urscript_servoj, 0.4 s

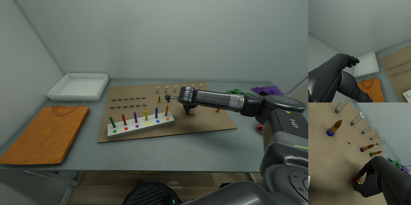R joints 69 59 -83 109 40 -94 84, 449 -365 832, -22 -17 -96, 78 -62 -7, 4, tips 16 32 124, 16 60 126, 6 44 67, -10 42 60, -21 40 54. L joints 122 17 -52 58 63 -115 33, 524 152 1372, 0 0 -100, -100 0 0, 96, tips 15 12 123, 21 -106 124, 4 -106 125, -13 -107 122, -28 -104 102. Torso joints 281. Base. Head -17 44. Camera 95 -26 1372, 66 -21 -73, -29 -96 1
servoj([1.2006, 1.0302, -1.4540, 1.8938, 0.7023, -1.6398, 1.4690]) # right
rq_move(243) # right
set_thumb([0.016, 0.032, 0.124]) # right
set_index([0.016, 0.060, 0.126]) # right
set_middle([0.006, 0.044, 0.067]) # right
set_ring([-0.010, 0.042, 0.060]) # right
set_little([-0.021, 0.040, 0.054]) # right
servoj([2.1294, 0.2954, -0.9074, 1.0171, 1.0965, -2.0104, 0.5710]) # left
rq_move(0) # left
set_thumb([0.015, 0.012, 0.123]) # left
set_index([0.021, -0.106, 0.124]) # left
set_middle([0.004, -0.106, 0.125]) # left
set_ring([-0.013, -0.107, 0.122]) # left
set_little([-0.028, -0.104, 0.102]) # left
set_torso([0.281])
set_base([0.000, 0.000, 0.0000])
set_head([-0.2983, 0.7629])

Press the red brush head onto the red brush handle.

servoj([1.2002, 1.0284, -1.4523, 1.8911, 0.7040, -1.6401, 1.4664]) # right
rq_move(255) # right
set_thumb([0.016, 0.037, 0.123]) # right
set_index([0.016, 0.056, 0.124]) # right
set_ring([-0.010, 0.041, 0.059]) # right
set_little([-0.021, 0.041, 0.053]) # right
set_base([0.000, 0.000, 0.0002])
